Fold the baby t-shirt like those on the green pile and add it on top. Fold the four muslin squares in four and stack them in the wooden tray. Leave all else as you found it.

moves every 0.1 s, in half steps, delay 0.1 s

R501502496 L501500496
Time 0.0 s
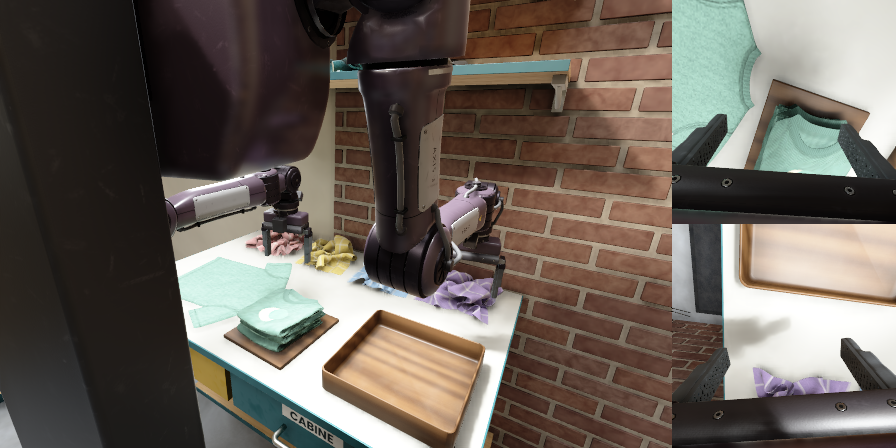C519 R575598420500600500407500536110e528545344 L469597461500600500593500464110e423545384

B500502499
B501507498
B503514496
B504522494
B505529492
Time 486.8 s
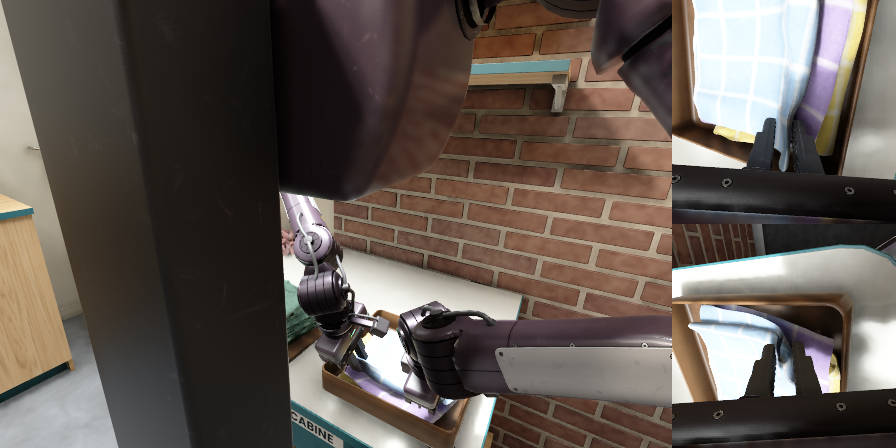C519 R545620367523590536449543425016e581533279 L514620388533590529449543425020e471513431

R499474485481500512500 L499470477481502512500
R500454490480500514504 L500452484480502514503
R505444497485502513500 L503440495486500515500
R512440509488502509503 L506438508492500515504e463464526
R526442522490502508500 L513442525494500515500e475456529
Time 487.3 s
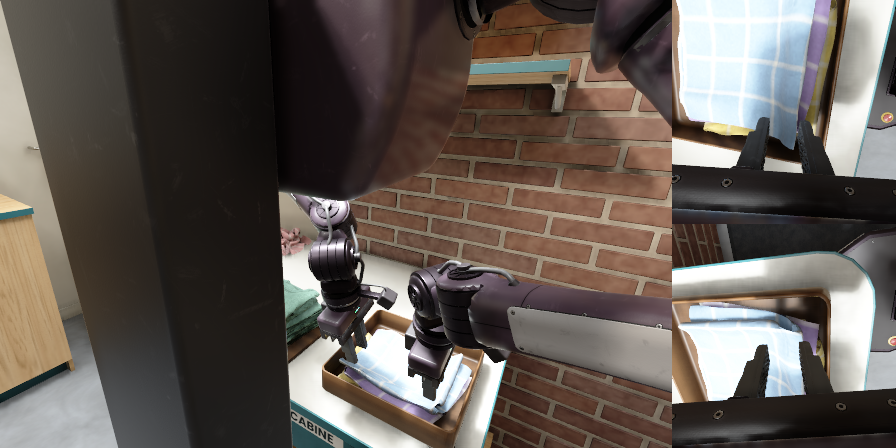C519 R543610364512597520445524420029e574531270 L512610385522597513445523420028e460514432

R537444535490502506503 L519444541496498516503e476450531
R541452544490500506500 L521452552498498516500
R544458549492500506500 L524460557499498514500
R542466549494500507500 L526470555497498512500
R540474548495500505504 L527478551494500509504
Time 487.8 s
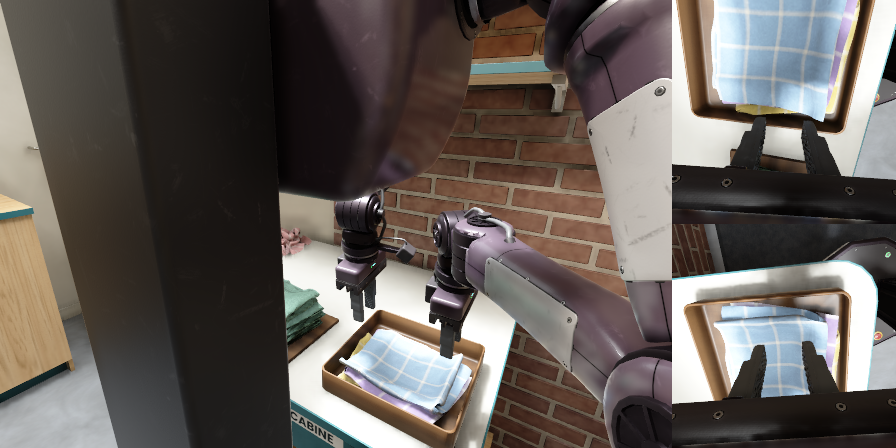C519 R552596372507599510444512418035e550539273 L516595397509599509444513418035e465506436

R542480549495500505500 L529482552494500507500
R544484549495500505500 L531484554495500505500
R545488554495500505500 L534488555493500504500e461462520
R545490554495500505503 L536492558495500505503e472450522
R539494546495500505500 L532496548495500503500e474462516
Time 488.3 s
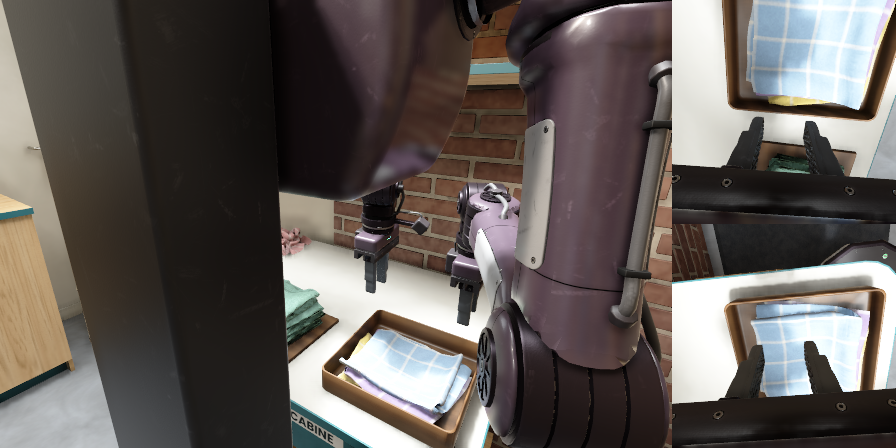C519 R563590386503600503443504418039e543546294 L524590413502600503444504418039e467498439

R531498534 L525498534495500503500
R517498516 L512500517
R504500501500500500500
L501502496
hold
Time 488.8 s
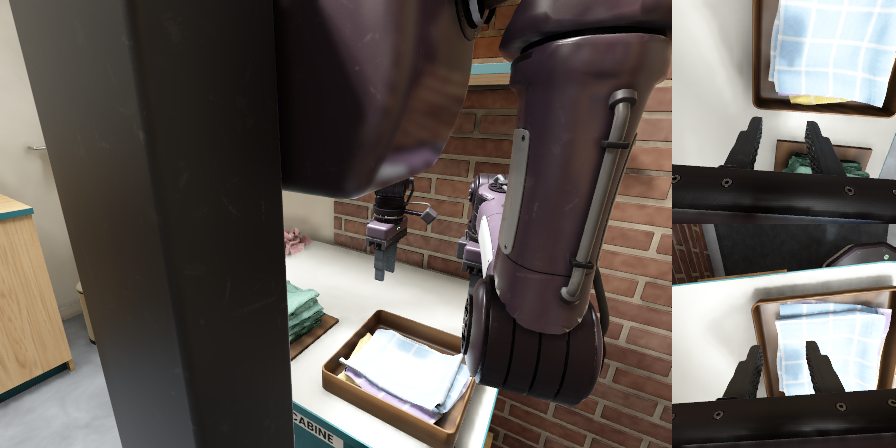C519 R570589394501600500443500418042e545547305 L529589422500600500443500418042e470494440

hold
R502502500
R502502500 L504504499
R504504501 L507504497
R504504501 L507504497
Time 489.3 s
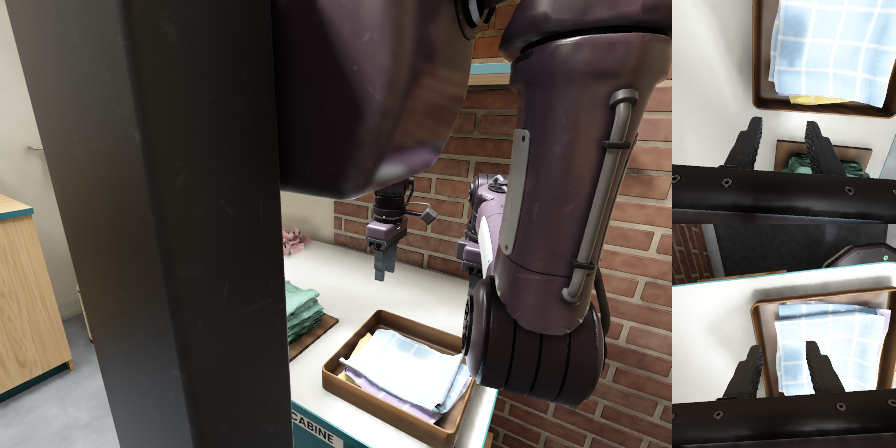C519 R570589394501600500443500418042e545547305 L529589422500600500443500418042e470494440

hold
hold
R511502515 L512502511
R521502532502500500500 L523502526502500500500
R532500548504500501500 L534504541502500499500
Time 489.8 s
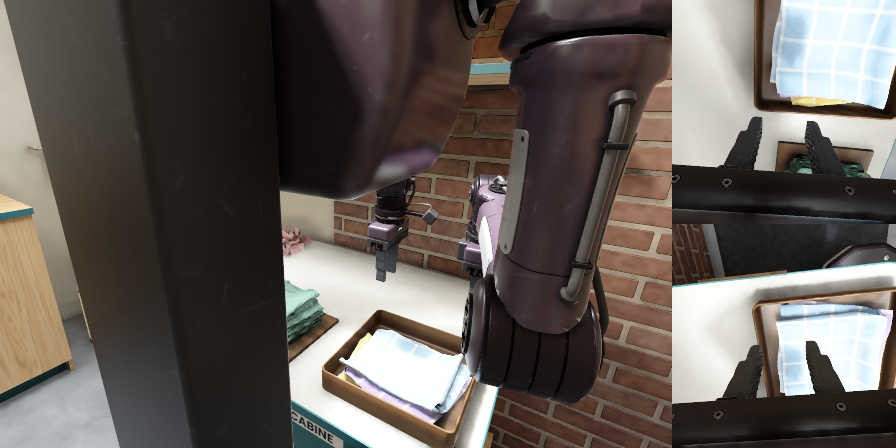C519 R571590396501600500443501418042e546547307 L530589423500600500444500417042e471494440

R539500560504498499500 L540504548502500499500
R540500565 L542502551504500499500
R541500563504500499500 L543502553
R539500560 L542502551502500499500
R539500560504500499500 L542502549503500497500
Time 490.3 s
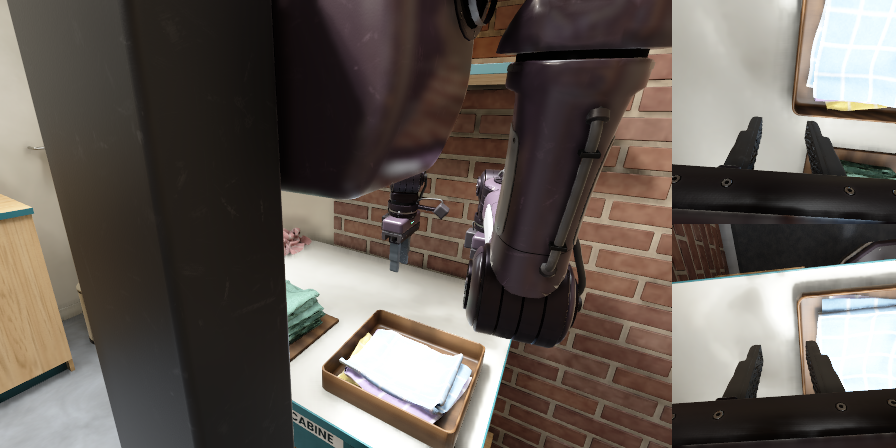C519 R581590412502600503443503418042e552546323 L541590437501600503444503418042e478493438

R539500562505500497500 L542502551505500497500
R539500560 L540502550
R532500548502498499500 L536502541502500499500
R522500536504498499500 L528502529502500499500
R512500517 L513500513
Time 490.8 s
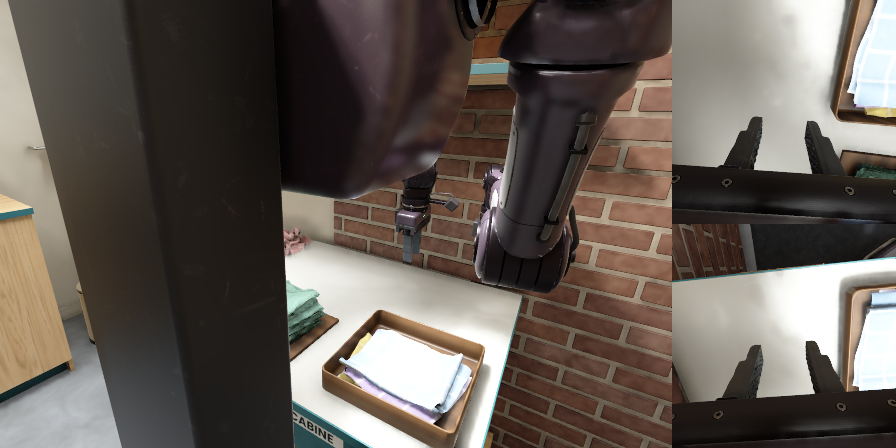C519 R591590429503600505444506417042e560540338 L551590450503600505444506418042e487492435

L504500501
hold
hold
hold
hold
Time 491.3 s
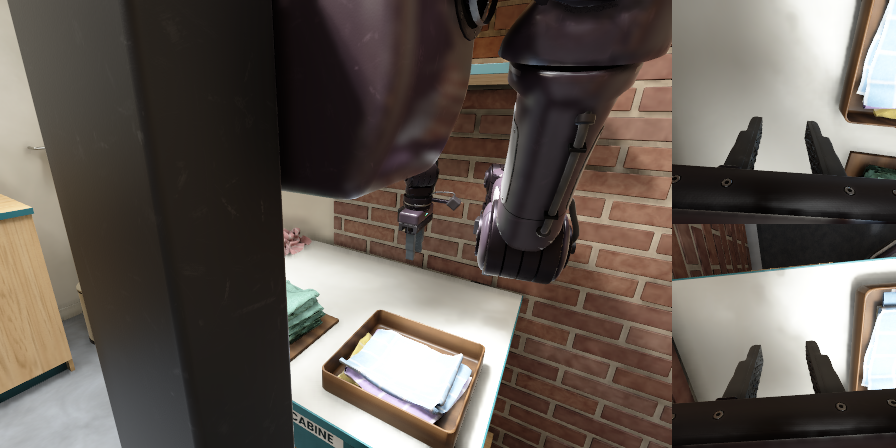C519 R593589431504600506444507417042e561539340 L552590452504600506444507418042e488492434

R499502498
hold
hold
hold
hold
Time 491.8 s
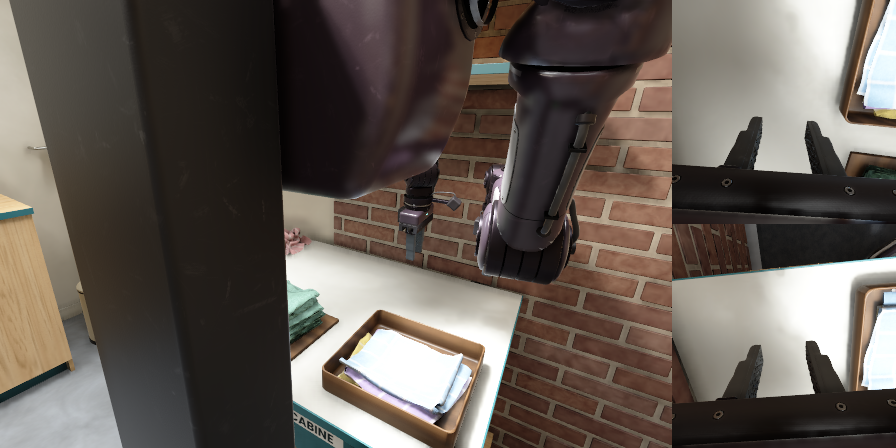C519 R593590431504600506444507417042e561539340 L553590452504600506443507418042e488492434

hold
L502502499 B500501500
B500504500
B501509500
B502514500
B502519499
